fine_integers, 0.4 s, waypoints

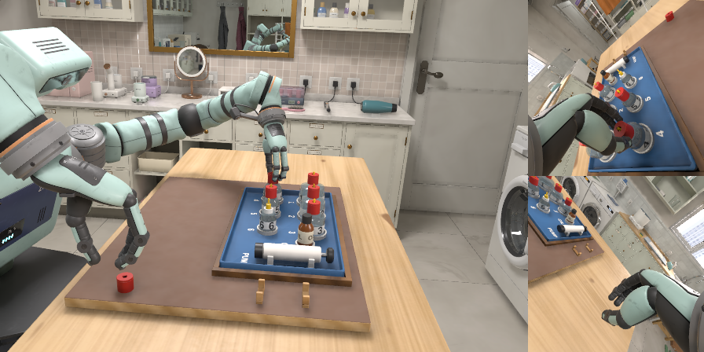R 524 -331 187, 0 0 -100, 97 25 0, 17, tips 12 25 104, 18 54 105, 3 54 105. L 612 239 96, 0 0 -100, -54 84 0, 24, tips 12 -20 105, 18 -58 105, 3 -56 106. Base. Camera 751 -708 425, -16 93 -33, 98 18 4
52372,-33104,18703,-19212,-24831,-4,1675,1224,2479,10439,1758,5422,10532,332,5407,10481,61200,23933,9570,8871,-30108,23,2388,1246,-2008,10450,1792,-5759,10531,318,-5553,10573,0,0,0

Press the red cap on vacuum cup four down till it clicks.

52354,-33145,18706,-19212,-24833,-8,1676,1222,2490,10438,1756,5421,10512,334,5413,10478,60378,24909,11274,8872,-30109,11,3152,1251,-1667,10448,1792,-6059,10531,318,-6084,10568,-12,-4,0
